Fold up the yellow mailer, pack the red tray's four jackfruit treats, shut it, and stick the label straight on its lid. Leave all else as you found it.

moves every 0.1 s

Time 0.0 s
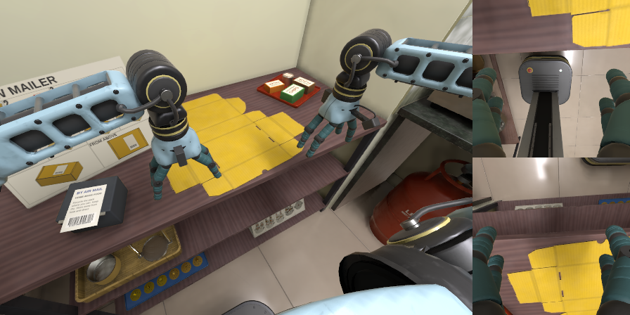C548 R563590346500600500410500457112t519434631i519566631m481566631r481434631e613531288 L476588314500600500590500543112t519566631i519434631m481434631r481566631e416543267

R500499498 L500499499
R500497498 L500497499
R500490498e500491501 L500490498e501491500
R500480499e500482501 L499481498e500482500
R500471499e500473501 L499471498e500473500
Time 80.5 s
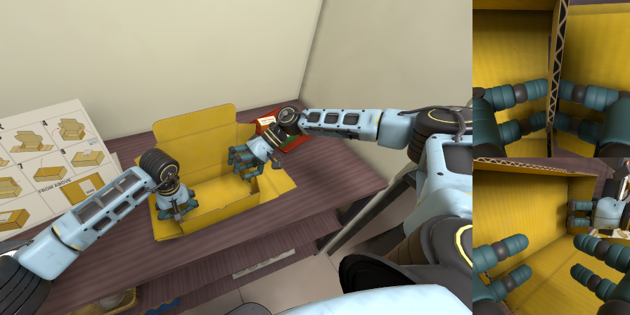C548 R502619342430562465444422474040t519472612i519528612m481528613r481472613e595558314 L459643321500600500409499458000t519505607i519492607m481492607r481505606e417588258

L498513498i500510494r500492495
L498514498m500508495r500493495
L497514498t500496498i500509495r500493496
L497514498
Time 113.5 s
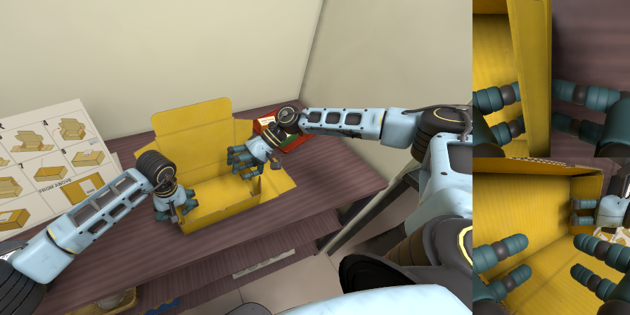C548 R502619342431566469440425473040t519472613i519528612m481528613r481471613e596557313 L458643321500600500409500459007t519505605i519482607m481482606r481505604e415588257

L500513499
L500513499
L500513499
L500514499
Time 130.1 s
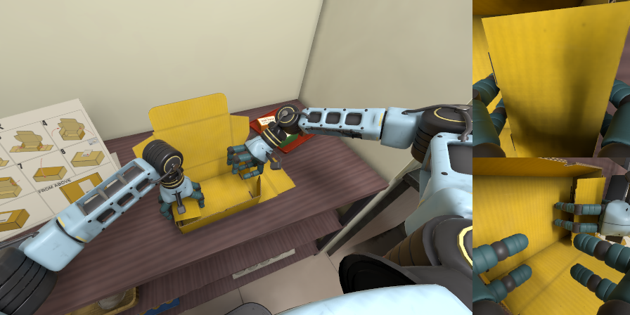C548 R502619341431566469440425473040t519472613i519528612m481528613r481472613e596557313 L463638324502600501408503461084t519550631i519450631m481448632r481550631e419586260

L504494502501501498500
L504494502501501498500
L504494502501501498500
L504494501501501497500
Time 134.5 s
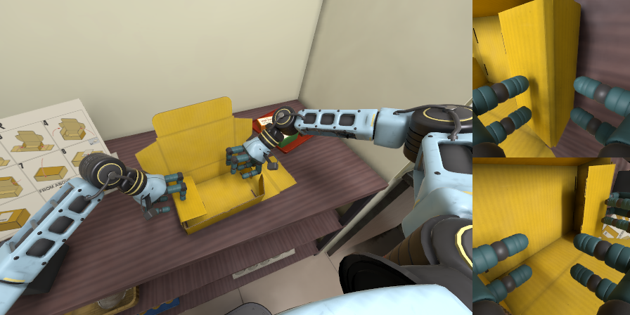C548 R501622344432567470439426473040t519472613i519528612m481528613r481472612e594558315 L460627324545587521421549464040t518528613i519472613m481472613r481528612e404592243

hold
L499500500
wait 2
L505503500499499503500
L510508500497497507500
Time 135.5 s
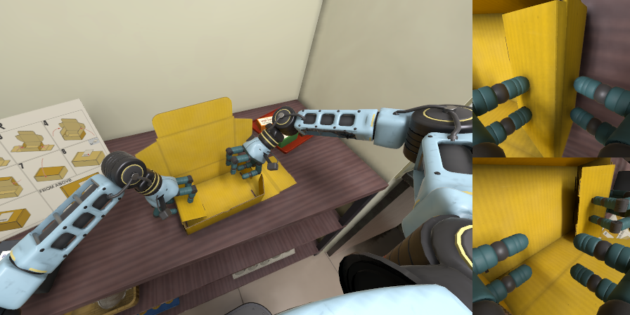C547 R501622344432567470439426473040t519472613i519528612m481528613r481472613e594558315 L464632324534592518417538459038t518528612i519474611m481472612r481528612e408592248

L500521499496500507500
L497521498496500508500
L496521497496500509500t500499500i500502500m500503499r500498500
L494522497496500511500t500497499i500505499m500506498r500495499
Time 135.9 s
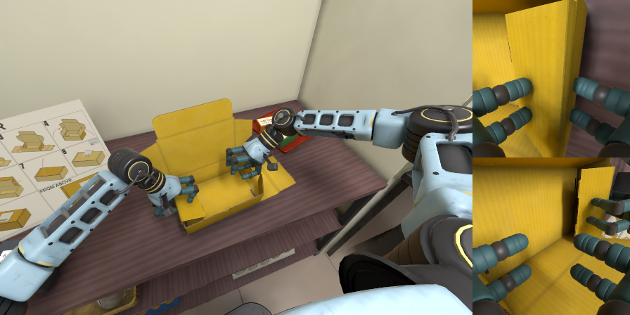C547 R501622345432566470439425473040t519472613i519528612m481528613r481471613e593559316 L463633325530594514416533457034t518527611i519476607m481473611r481527611e409591251

L493523496495501512500
L492524496495501513500
R498501501500500500500 L498501501500500499500i500503501
R497501501r500498500 L497501501501500497500
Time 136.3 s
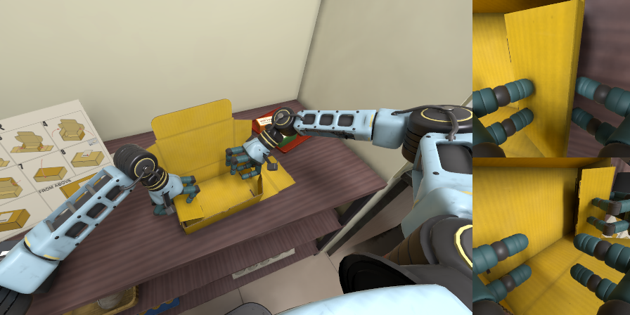C547 R501622344432567470439425473040t519472613i519528612m481528613r481471613e592559316 L463632324526596512415528456034t518527611i519477607m481474610r481527612e410590253

Rr500499500
L498502501
Li500505499
L499502501t500498499i500504499m500504499r500497498
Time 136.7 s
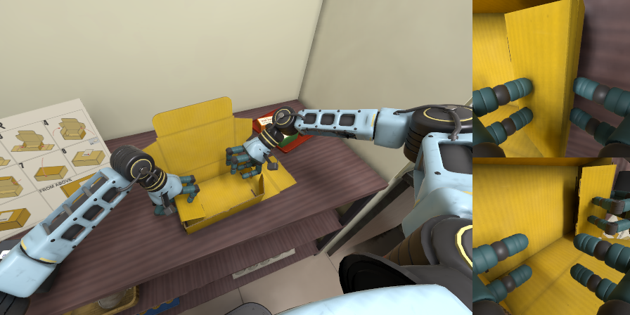C547 R501622344432567471439426472040t519472613i519528612m481528613r481472612e594558315 L464632324528595513415531457034t518526611i519476608m481474611r481526612e410590252

R499503500 L498497500504500494500t500499500i500501500m500501500r500499500
L498491497509500486500t500500501i500499501m500499501r500500501
L501489490511500486500t500502502i500498502m500498502r500502503
R498503499499499501500 L507489481511500491500m500498502
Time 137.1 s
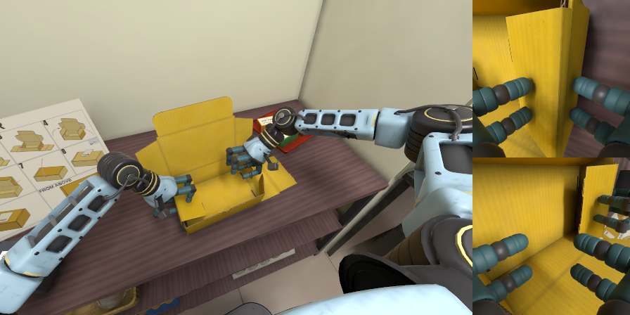C548 R502622344432568471438426473040t519472613i519528612m481528613r481472612e594558315 L464630323538590521419544460036t518527612i519475609m481472612r481528613e408592246

L512493473510500498500t500501501m500499501r500502502
L516496468510500501500i500499500
L517497466512501503500
Rr500497502 L517497465514501505500
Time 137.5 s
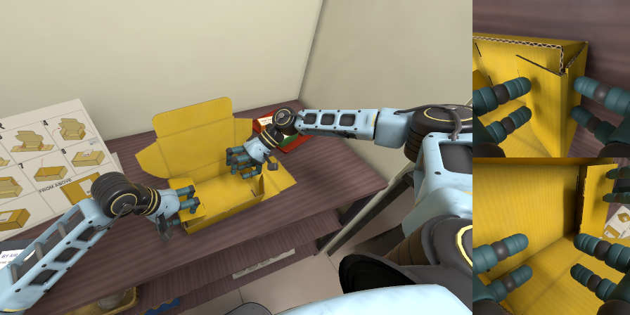C548 R501622344433568471438426473040t519472613i519528612m481528613r481472612e594558315 L469628314537587532419547466037t518528613i519475610m481472613r481529615e403595238

L515497468515501507500
L513499472515500508500
L509503481511499507500
L505508490506499505500i500497503r500498498
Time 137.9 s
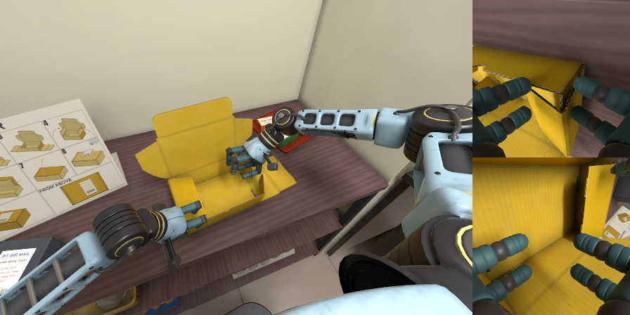C547 R501622344433568471438426472040t519472613i519528612m481528613r481472613e594558315 L473628306530584545415545473037t518528613i519475610m481472613r481529615e401598231

L502511496502499504500
L500513499i500497502
L498511503499500502500
L496508508r500500499
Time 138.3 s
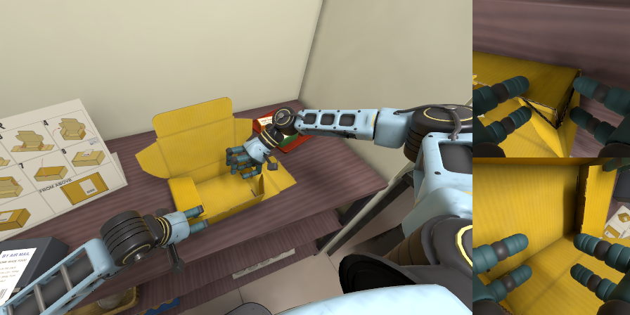C547 R501622345433568471438427473040t519472613i519528612m481528613r481472613e594558315 L473632306527585546414542472039t518528613i519472612m481472613r481527613e402599230

L494504511
L493502513
L494501510
hold
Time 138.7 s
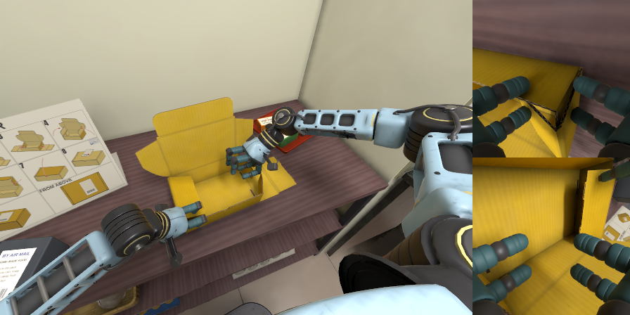C547 R501622345433568471438426472040t519472613i519528612m481528613r481471613e594558315 L471632309527585545413542473039t518528613i519473611m481472613r481528612e403599231

Rr500498501
Li500498501
hold
hold
R499504499 Li500497502r500499501
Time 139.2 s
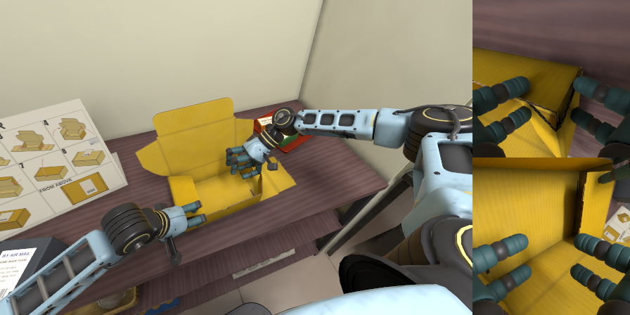C547 R501622344432568471438426472040t519472613i519528612m481528613r481471613e594558315 L471632310527585545413542473039t518528613i519473611m481472613r481528612e403599232

R499506499r500499500
R499508500
R499509500
L499501503i500497501
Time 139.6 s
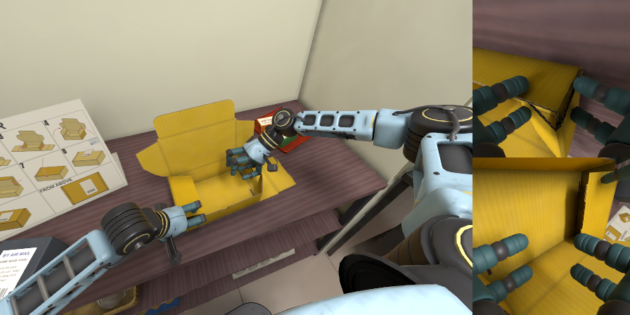C547 R501623345433568471438427473040t519472613i519528612m481528613r481473611e594558316 L470632310527585545413542473040t518528613i519472612m481472613r481528613e402599232

L498502504
R498506502r500497502 L496502506500501500500
L495502507500502500500
Rr500496502 L494502508500503500500
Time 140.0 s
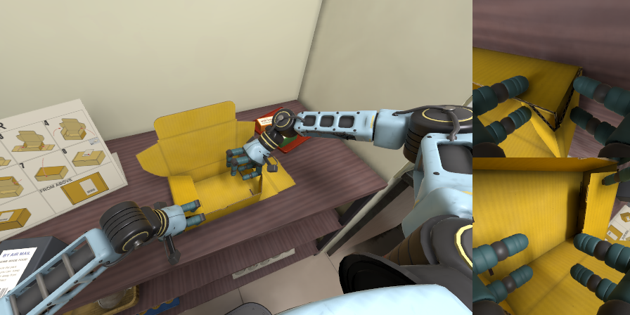C547 R502624345433569472437427473040t519472613i519528612m481528613r481473612e594559316 L469633311527585545413542474040t518528613i519472613m481472613r481527613e402598232

L494502507i500498500
hold
Rr500496503 L497501504
hold
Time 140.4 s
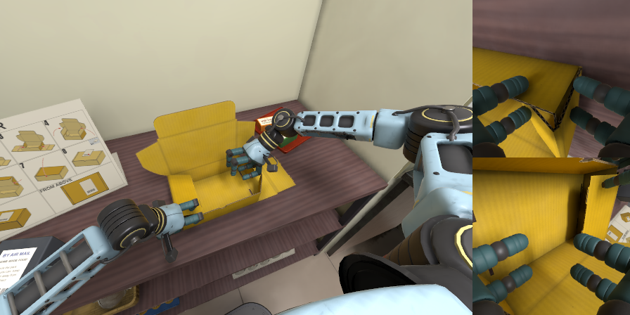C547 R502624345433569472437427472040t519472613i519528612m481528613r481472612e594558316 L468633312528585545413542475040t518528613i519472612m481472613r481527613e402598232

R498505500 L499501503
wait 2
L499502502497500500500i500498500
Rr500498501 L499504502493500501500
L499506501489500502500e504495515
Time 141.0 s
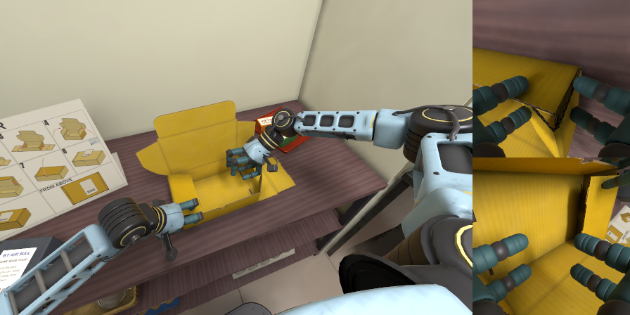C547 R502624345433569472437427472040t519472613i519528612m481528613r481471613e594558316 L468633312528586543413541474040t518528613i519472612m481472613r481527613e402598233

L500508501487500502500r500501500
L500508501486500502500i500497500
L500509501485500502500
L500508501486500502500
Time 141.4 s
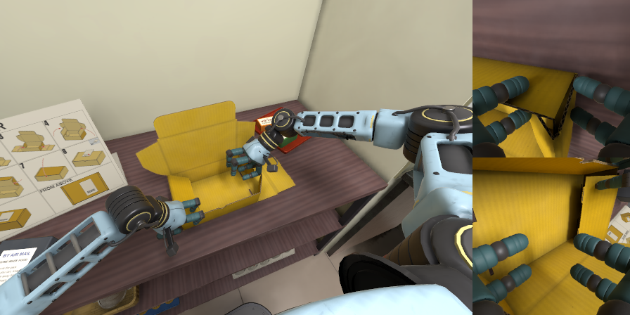C547 R502624345433569472437427472040t519472613i519528612m481528613r481471613e594558316 L468635311526592530412535469040t518528613i519472612m481472613r481528613e404596238

L499506500490500502500i500497500
Rr500499501 Lm500500499r500499500
Rr500499500 L499502501i500497499
hold
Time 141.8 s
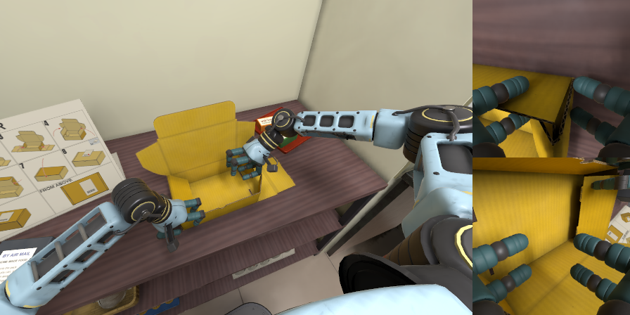C547 R502624345433569472437427472040t519472613i519528612m481528613r481471613e593558316 L468637311525594523411532467039t518528613i519472612m481472612r481528613e406596241

hold
Lt500500499i500498499r500501500
L498502501498499502500t500498497i500502498
L498503500497499503500i500503498
L497504500495499505500t500497498i500503499
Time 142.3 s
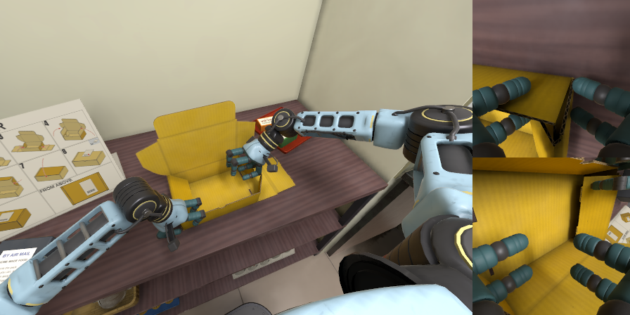C547 R502624345433569472437427472040t519472613i519528612m481528613r481472612e593558316 L468637311523595521411530466036t518526610i519474610m481472612r481528613e406596242

Rr500497502 L496504499494499506500t500496499i500504499
L496505500493499507500t500496499i500505499
L495505500493499508500t500496499
L495506500493499508500t500495500i500505500
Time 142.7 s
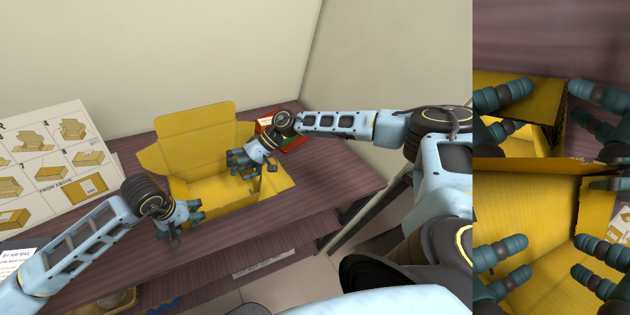C547 R502624345433569472437427472040t519472613i519528612m481528613r481472612e593558316 L467638310517597515409521464028t518522609i519478609m481473611r481528613e408595245

L495506500493499508500t500495500i500505500
L495506499493499508500t500495500
L495506500493499508500t500495500i500505500m500499501
L495507500493499508500t500495500i500505500
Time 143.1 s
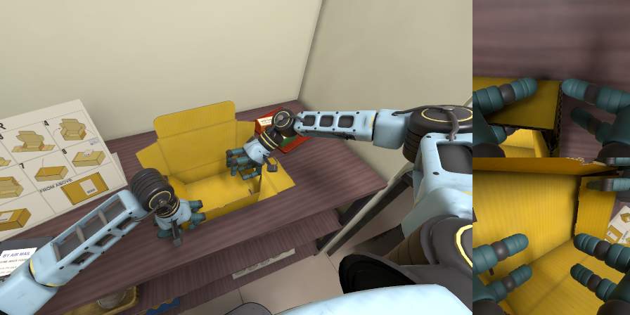C547 R501624345433569472437427472040t519472613i519528612m481528613r481472612e593559316 L466639310508599509408511462019t518516609i519481609m481473611r481528613e410594249

L495507500493499508500t500495500i500505500
Rr500497502 L495507500493499507500t500495500i500505500
L495507500494499506500t500495500i500505500
L496506501495499504500t500495500i500505500
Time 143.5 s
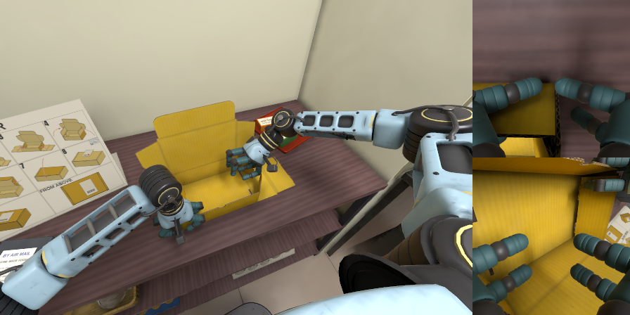C547 R501624345433569472437427472040t519472613i519528612m481528613r481472612e593559316 L465640309502600504408503462010t518511609i519484609m481473611r481528613e413593252

L497506501t500495500i500505500
Lt500496500i500505500
L497506501t500497500i500505500
Li500505500
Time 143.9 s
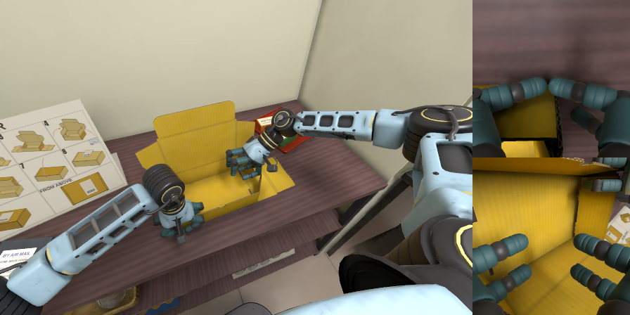C547 R501624345433569472437427472040t519472613i519528612m481528613r481471613e593559316 L465641309499600502407500462000t518505609i519489610m481473611r481528613e413593253

Rr500498501 Li500506500
Li500506499
Lt500499499i500502498m500502499r500498499
Lt500498499i500502497m500503499r500497499
Lt500498498m500503499
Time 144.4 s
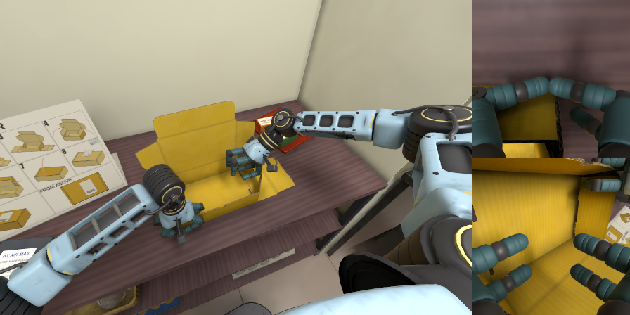C547 R501624345433569472437427472040t519472613i519528612m481528613r481472613e593559316 L465641309499600501408499462000t518504609i519491610m481474611r481527612e413593253

hold
hold
hold
hold
hold
hold
hold
hold
hold
Rr500498501
hold
hold
hold
hold
hold
hold
hold
hold
hold
hold
hold
hold
Lt500500499
Li500502499
hold
Lt500499500
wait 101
Rr500498502
hold
hold
hold
hold
Rr500498501
hold
hold
hold
hold
hold
hold
L497503502497499500500
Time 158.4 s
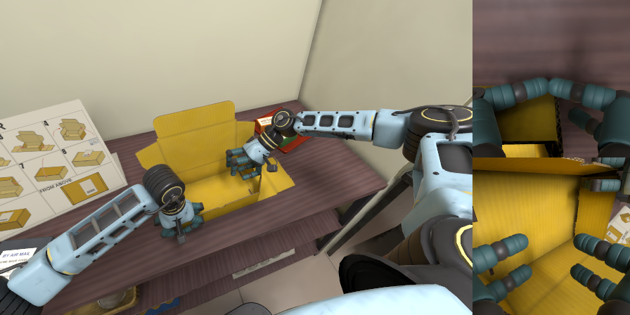C547 R501624345433569472437427472040t519472613i519528612m481528613r481472613e593559316 L465641309499600501408499462000t519504609i519491609m481474611r481526612e413593253

L498502502496499499500t500504501i500498500m500501500
L498502502494499499500t500514504i500489503m500499502r500502501
L498501502493499498500t500523505i500481504m500497503r500503502
Rr500498501 L499500502492499497500t500521504i500481504r500504502
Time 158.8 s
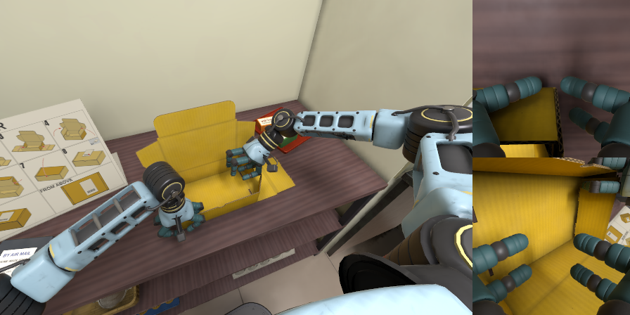C547 R502624345433569472437427472040t519472613i519528612m481528613r481472613e593559316 L465641309500600497407499462024t519520613i519480612m481472612r481527613e415592254

L500499502492499497500i500483502m500497502
L502498501491500497500i500487501m500498502
L502497501492500498500i500490500
L501497501492500498500
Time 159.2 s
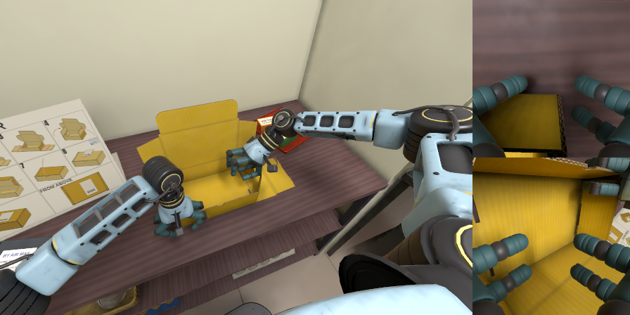C547 R502624345433569472437427472040t519472613i519528612m481528613r481472613e594559316 L465640309503599489407499463043t519529614i519470614m481470614r481529614e416592255

L501498502493499498500
hold
hold
L500500501i500494500m500501500
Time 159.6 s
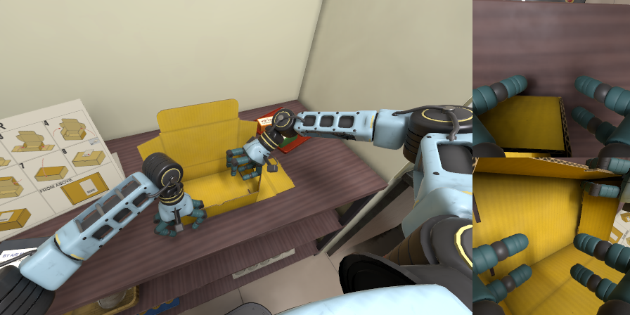C547 R502624345433569472437427472040t519472613i519528612m481528613r481472613e594559316 L466640309505599485407499462043t519529614i519470614m481469614r481529614e417591256

hold
Li500494499m500501499
Lm500501499
R499499501498500503500
R501490502497503504500 Lm500501499
R505485504498504501500r500499500 Li500494499m500501499
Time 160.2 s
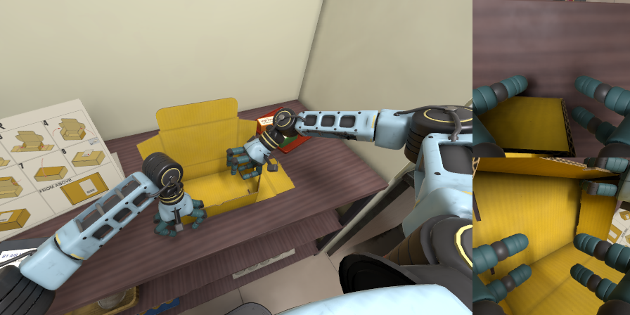C548 R502623345432567472438426474040t519472613i519528612m481528613r481471613e594558314 L466640308505599484407499462043t519529614i519470613m481471614r481529614e418591255

R511484504501504494500 Lm500501499
R517488504504502487500 Li500496500
R521494505507501481500r500500499 Li500499500
R523499507508501477500
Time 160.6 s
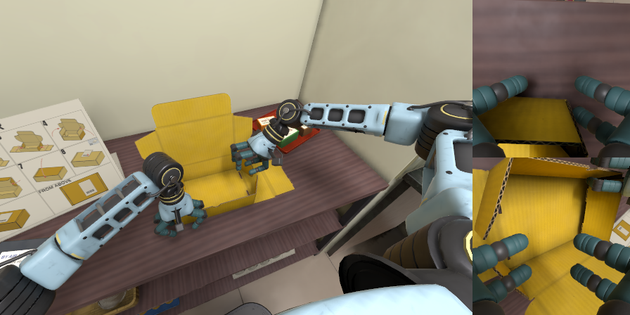C548 R506620346438575476430434474040t519472613i519528612m481528613r481471613e597555312 L466640308505599484408498462042t519529614i519471613m481471613r481530614e418591255

R524502508509500475500 Li500499500
R524503508509500475500 Li500501500
R524504507509500475500 Li500501500
R521509506509500475500 Li500501500
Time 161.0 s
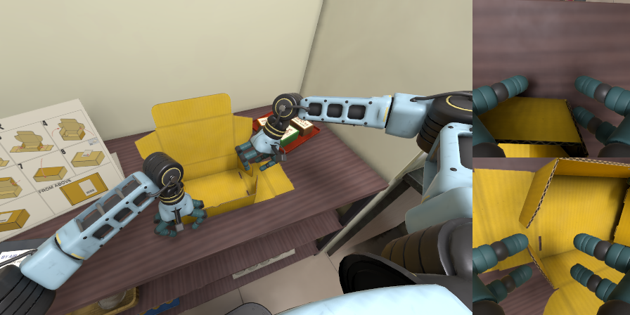C548 R515621349460590484415457469040t519472613i519528612m481528613r481472612e596551313 L466640308505599484408498462042t519529614i519471613m481471613r481530614e418591255

R518517505509500475500 Li500499500
R513528504509500476500 Li500499500
R508538502508500478500e472499517
R504543500507500483500e472501516
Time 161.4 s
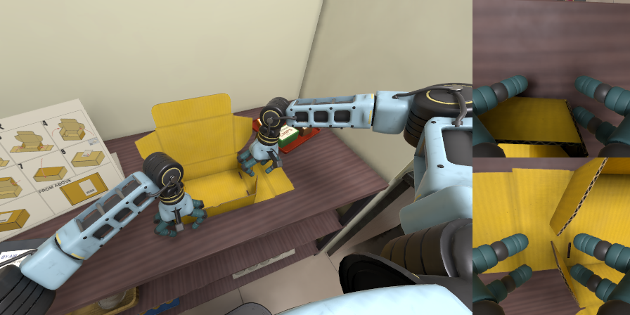C548 R521631351488599494407487466040t519472613i519528612m481528613r481472612e591550317 L466640308505599484408498462042t519529614i519471613m481471613r481530614e418591255

R501541499505500488500e475506514 Lm500499501
R500531499e482506509
R500518499e490505505
R500508499501500499500e494503503
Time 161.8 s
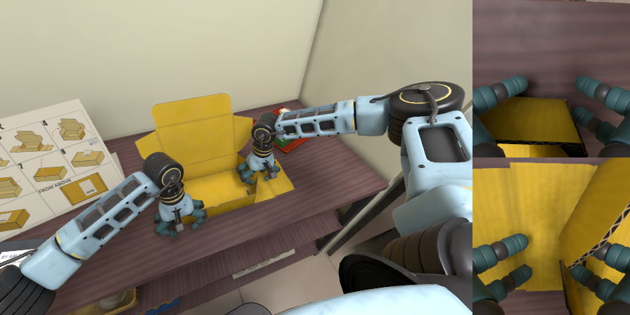C548 R521640351496600497406495466040t519472613i519528612m481528613r481472612e584551320 L466640308505599484408498462042t519529614i519471613m481470614r481530614e418591255

Re498502501
hold
hold
R495497496501501498500 L499499499501500497500
R491496493502503496500t500503497i500497497m500498497r500503497 L499497500503500493500
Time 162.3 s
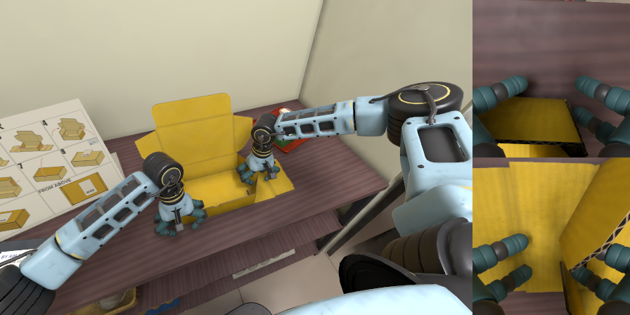C548 R521641351496600498406496466040t519472613i519528612m481528613r481472612e584552320 L466639308505599484408499462042t519529614i519471613m481470614r481530614e418591255

R488495493503503496500 L499495501504500489500m500501500
R488497494502502497500 L499494501505500486500m500501499
R488498495t500503499i500496499m500497498r500504499 L499494500505500485500
R488499494t500504499i500496499m500496499r500504499 L500495501505500487500
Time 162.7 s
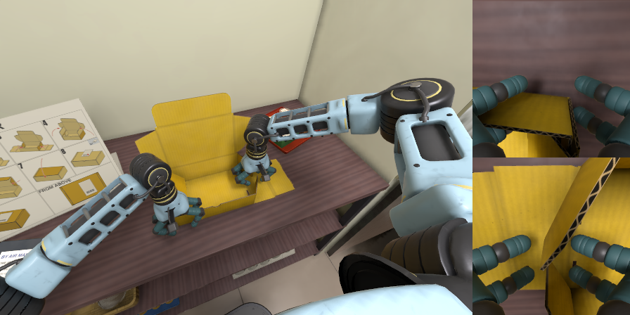C548 R518640350500600500405500468035t519475610i519525610m481526610r481475609e581551322 L466638308516598488408510462042t519529614i519471613m481470614r481530614e414593251

R487499494i500495499m500496499r500505499 L500496500503500491500
R486500494t500506500i500495500m500495500r500505500 Lr500499499
R487500495t500505500i500495500m500495500r500505500
R489500496t500505500i500495500m500495500r500505500
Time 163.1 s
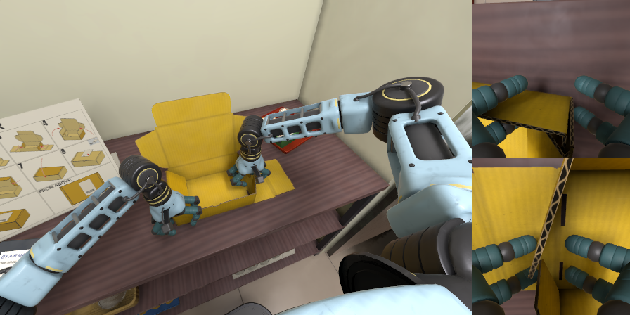C548 R513640348500600500405500468022t519481609i519519609m481521609r481481609e578551323 L466637309526596491410521463042t519529614i519471613m481471613r481530614e412594249

R493499497t500505500i500495500m500495500r500505500
Rt500505500i500495500m500495500r500505500 L500500499r500499499
Rt500505500i500495500m500495500r500505500
Rt500505500i500495500m500495500r500505500
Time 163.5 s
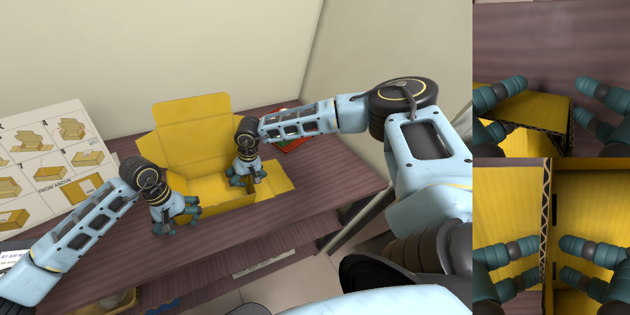C548 R512640348500600500405500468011t519486609i519514609m481515609r481486609e576551323 L466637309526596491410521463042t519529614i519471613m481471613r481530614e412594249

Rt500505500i500495500m500495500r500505500 Lr500499499
Rt500505500i500495500m500495500r500505500
Rt500505500i500495500m500495500r500505500
Rt500505500i500495500m500495500r500505500
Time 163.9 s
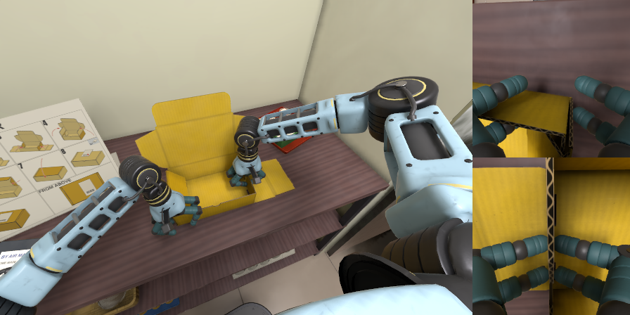C548 R512640348500600500405500468001t519492610i519509609m481510609r481491609e576551323 L466637309526596491410521463042t519529614i519471613m481471613r481529613e412594249

Rt500500499i500501500m500495500r500505500
Rt500502498i500497498m500498498r500502498
Rt500504496i500493495m500495495r500505495
Rt500507495i500490492m500492492r500508492
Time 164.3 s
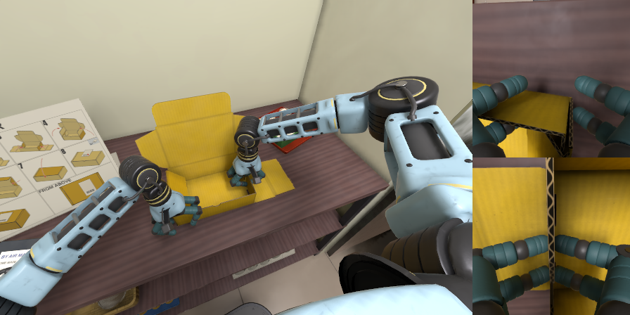C548 R512640348500600500405500468000t519492609i519509610m481508610r481493610e576551323 L466637309526596491410521463042t519529614i519471613m481471613r481529613e412594249

Rr500509492
Rr500508494
hold
hold
L500499498
Lm500500501
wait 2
R500501499
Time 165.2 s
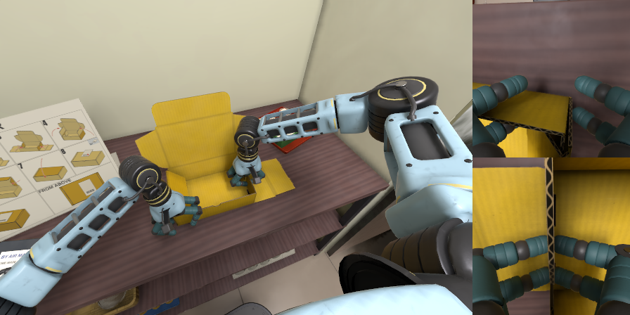C548 R512640347500600500405500468000t519494609i519507608m481507608r481493608e576551323 L466637309526596491410521463042t519529614i519471613m481470614r481529613e412594249

R500503499
R500506499
R500507499 Lm500500499
R500509499
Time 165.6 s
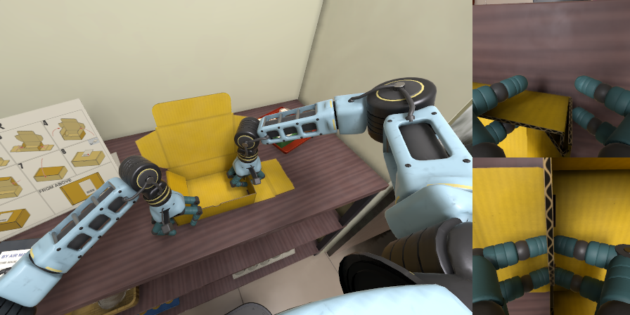C548 R511641348500600500405500468000t519494608i519507608m481507608r481494608e576552324 L466637309526596491410521463042t519529614i519471613m481470614r481529613e412594249

R500510499
R501509499 Lr500500501
hold
Rt500505497i500492495m500493497r500506497
hold
Rm500493496r500507496
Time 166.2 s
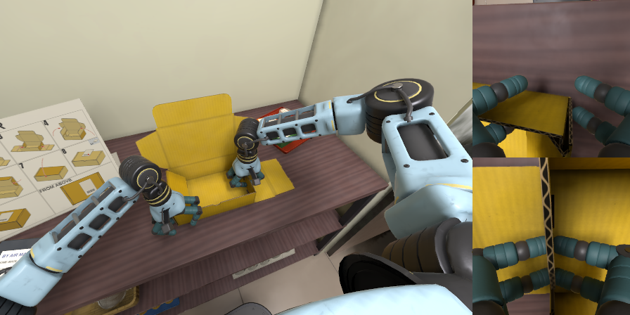C548 R511641348499600501405500468000t519494607i519507607m481507606r481494606e576552324 L466637309526596491410521463042t519529614i519471613m481471614r481529614e412594250

hold
L499497501502500497500t500499499i500502499m500503499r500498499
L497493502504500492500t500497499i500506498m500506498r500494498
L495488503507499486500t500494497i500510496m500510496r500491496
L493483504510499482500t500494498i500509497m500509497r500490496
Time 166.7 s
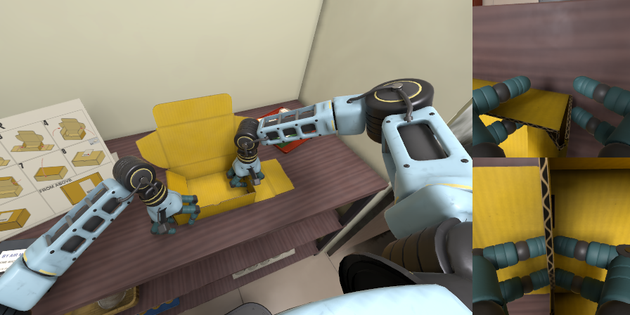C548 R511641348499600500405500468000t519494607i519507607m481507606r481494606e576552324 L466636310532595494411528463035t519526613i519475612m481474612r481527613e410594247

L493480506512499482500t500502500i500497501m500497500r500502499
R502508499 L492479511513499484500m500494501
R502509499 L491483518512499488500i500493502m500492502r500506501
R502510499 L490489526511499494500m500497501
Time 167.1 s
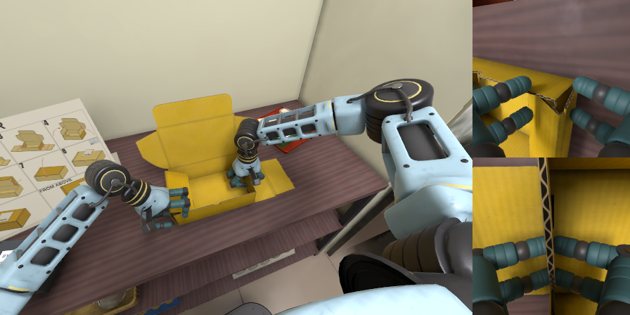C547 R511642348499600501405500468000t519494607i519507607m481507606r481494606e576552324 L464629313549587507419548467038t519528612i519474612m481472612r481528612e406596241

R502511499 L489495533508499499500
R502511499 L489499537507500502500
R503512500 L490501537505500504500
R503512500 L490501535504500504500
